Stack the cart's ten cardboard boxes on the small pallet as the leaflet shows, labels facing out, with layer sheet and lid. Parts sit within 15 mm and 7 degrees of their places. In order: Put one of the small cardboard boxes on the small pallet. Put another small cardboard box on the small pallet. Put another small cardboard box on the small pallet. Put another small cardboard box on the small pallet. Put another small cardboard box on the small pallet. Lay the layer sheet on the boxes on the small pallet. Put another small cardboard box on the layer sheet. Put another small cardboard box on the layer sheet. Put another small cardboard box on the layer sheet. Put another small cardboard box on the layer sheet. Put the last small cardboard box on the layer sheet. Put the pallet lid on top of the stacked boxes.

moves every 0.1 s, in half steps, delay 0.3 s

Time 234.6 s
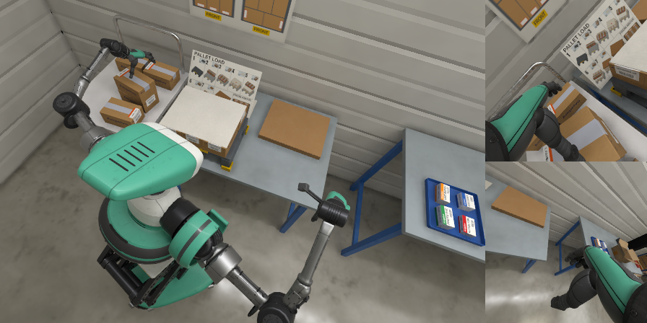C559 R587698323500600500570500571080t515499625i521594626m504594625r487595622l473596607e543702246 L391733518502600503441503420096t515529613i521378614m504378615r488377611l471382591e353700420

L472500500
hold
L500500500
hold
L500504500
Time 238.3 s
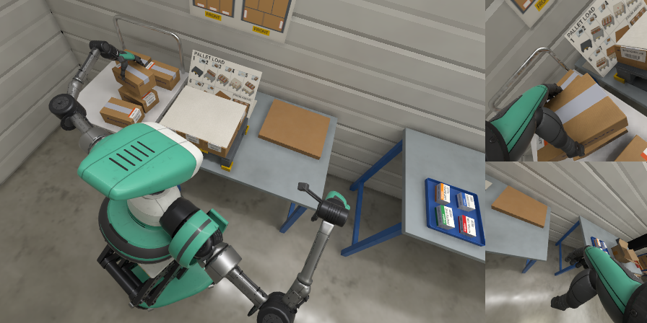C559 R587698323500600500570500571080t515499625i521594626m504594625r487595622l473596607e543702246 L381735517499600500442499418096t516514621i521387619m504388623r488389619l472395602e350700417

L596480463498536499500
L596486463498536499500
L596488463501536498500t496481503m501514503r501508503
L594488462501538498500
L594488462500538500500
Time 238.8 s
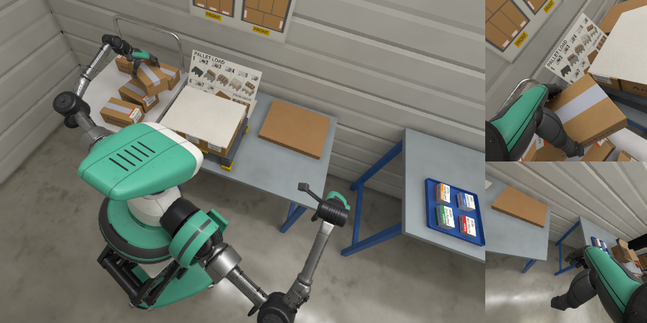C559 R587698323500600500570500571080t515499625i521594626m504594625r487595622l473596607e543702246 L404727508499600500421499438096t515514621i521387619m504388623r488388619l472395602e353700420

L596488463498536499500t496482502m501515502r501510503
L596488463498536499500
L595488465500536500500e543494530
L595488465501536498500
L594486462501536498500
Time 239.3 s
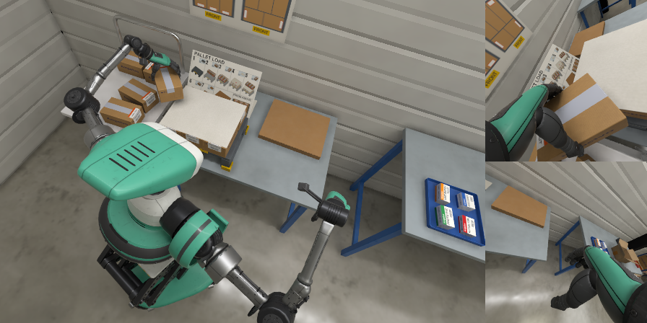C559 R587698323500600500570500571080t515499625i521594626m504594625r487595622l473596607e543702246 L429725499500600500405500468096t515514621i521387619m504388624r488388619l472395602e360700426

L594488462500536500500
L594488462500536500500
L593490464498536499500t496483502r500511503
L590490465499534497500
L581488469501530498500e565492515
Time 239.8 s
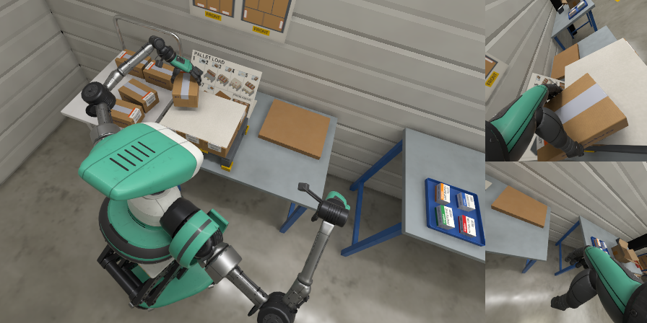C559 R587698323500600500570500571080t515499625i521594626m504594625r487595622l473596607e543702247 L454723489500600500400500502096t515514621i521387619m504388623r488388619l472395602e374699435

L567488472500526500500e561490510
L554490479500520500500e553490508
L543494481500516500500e543494506
L525494489501510498500
L509494496t495484502r501512503
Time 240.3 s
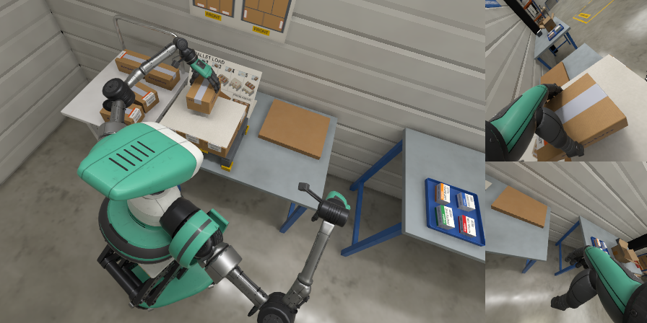C559 R587698323500600500570500571080t515499625i521594626m504594625r487595622l473596607e543702246 L476721481500600499405500530096t515514622i521387619m504388623r488388619l472395602e392698440

hold
hold
hold
hold
L500514500499500502500
